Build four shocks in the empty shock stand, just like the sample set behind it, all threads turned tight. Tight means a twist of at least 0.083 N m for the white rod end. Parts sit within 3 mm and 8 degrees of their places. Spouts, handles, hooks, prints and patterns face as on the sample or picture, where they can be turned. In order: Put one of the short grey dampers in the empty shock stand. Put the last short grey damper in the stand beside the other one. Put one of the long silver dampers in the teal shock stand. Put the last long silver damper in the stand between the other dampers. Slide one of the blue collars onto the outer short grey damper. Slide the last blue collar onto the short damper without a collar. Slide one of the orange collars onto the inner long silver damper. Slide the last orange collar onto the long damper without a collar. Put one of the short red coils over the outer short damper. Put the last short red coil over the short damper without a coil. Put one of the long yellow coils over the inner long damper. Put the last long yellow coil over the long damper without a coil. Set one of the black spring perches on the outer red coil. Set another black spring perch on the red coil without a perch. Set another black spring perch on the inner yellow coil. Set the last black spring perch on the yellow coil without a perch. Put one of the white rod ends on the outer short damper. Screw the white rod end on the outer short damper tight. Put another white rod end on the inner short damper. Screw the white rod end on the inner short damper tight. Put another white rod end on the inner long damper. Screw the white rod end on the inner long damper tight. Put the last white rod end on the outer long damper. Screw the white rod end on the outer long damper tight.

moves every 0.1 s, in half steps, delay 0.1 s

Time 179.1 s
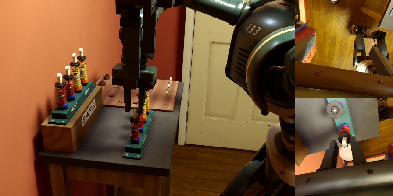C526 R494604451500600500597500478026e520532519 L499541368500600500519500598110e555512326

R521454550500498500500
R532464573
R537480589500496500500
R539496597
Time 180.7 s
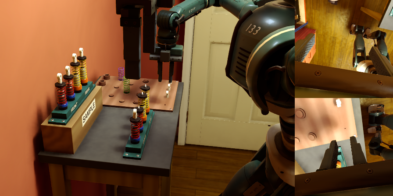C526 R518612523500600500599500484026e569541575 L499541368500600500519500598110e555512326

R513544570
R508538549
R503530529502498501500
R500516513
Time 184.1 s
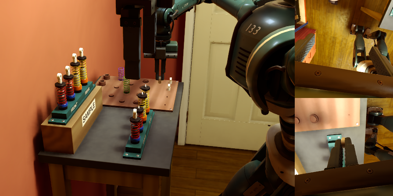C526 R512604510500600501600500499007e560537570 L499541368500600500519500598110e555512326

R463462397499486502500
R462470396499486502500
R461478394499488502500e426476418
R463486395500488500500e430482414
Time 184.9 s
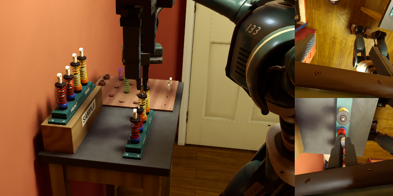C526 R497597468500600500599500517007e529529538 L499541368500600500519500598110e555512326

R493514483
hold
hold
hold
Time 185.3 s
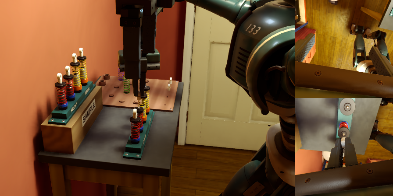C526 R496599465500600500598500519007e525530533 L499541368500600500519500598110e555512326

hold
R499512502
R499524502
R499530502
R500526500
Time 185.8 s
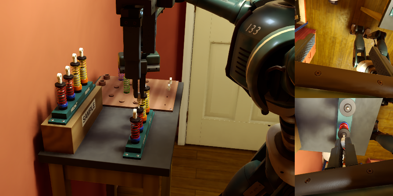C526 R496601465500600500598500519007e525531533 L499541368500600500519500598110e555512326

R500520500
R500516500
R500510500
hold
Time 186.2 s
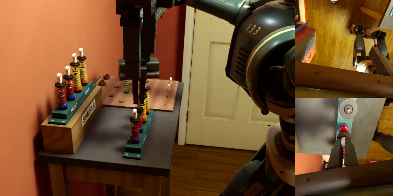C526 R496606465500600500598500519007e524533533 L499541368500600500519500598110e555512326

hold
R499504502500522500500
R499504502500548500500
R499504502500576500500
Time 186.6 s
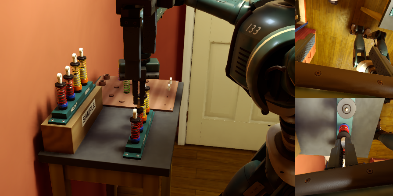C526 R496606465500600500600500509007e524533533 L499541368500600500519500598110e555512326

R500504500501594503500e502482492
R500504500501604503500
R499504502499608502500
R499504502499608502500
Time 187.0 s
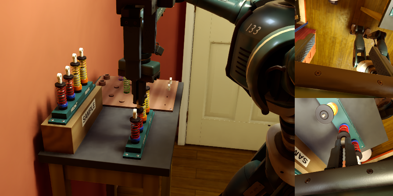C526 R496606465500600500584500446007e525531532 L499541368500600500519500598110e555512326

R499504502500608500500e503480490
R500504500502606501500
R499504502501608503500
R499504502501608503500
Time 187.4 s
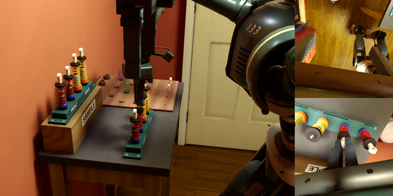C526 R496606465500600500524500403007e525527530 L499541368500600500519500598110e555512326

R499504502499608502500
R497504501499608502500e506476485
R499504502502608501500
R499504502502608501500
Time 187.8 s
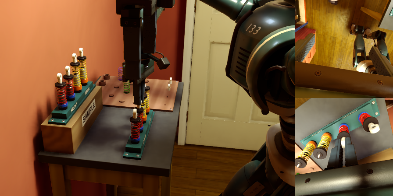C526 R496606465500600499450500413007e527523528 L499541368500600500519500598110e555512326

R499504502501606503500
R499502502501606503500
R497502501502602501500
R497502501502566501500
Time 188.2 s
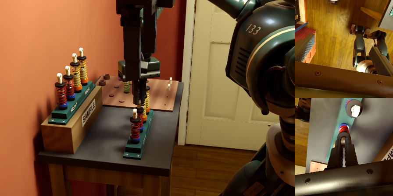C526 R496606465500600499404500471007e528518525 L499541368500600500519500598110e555512326

R499502502502526501500
hold
hold
R499502502502476501517
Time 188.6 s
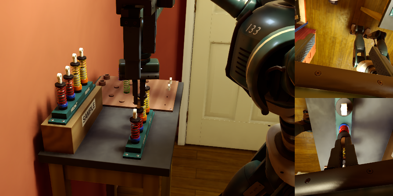C526 R496606465500600500400500491007e528516524 L499541368500600500519500598110e555512326

R499502502500448500500
R499502502500416500500
R500500500500396500500e494520515
R500500500500386500500
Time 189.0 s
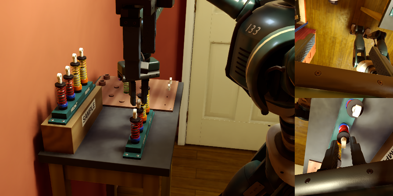C526 R496606465500600500413500450024e528519526 L499541368500600500519500598110e555512326

R500500500500384500500
R500502500500384500500
R500500500500382500500
R500500500500384500500
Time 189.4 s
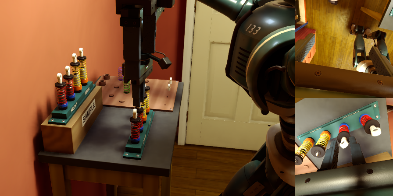C526 R496606465500600499478499402024e526524529 L499541368500600500519500598110e555512326

R500500500501384498500e496518507
R500500500501384498500
R501500498499384497500
R500502500498384499500
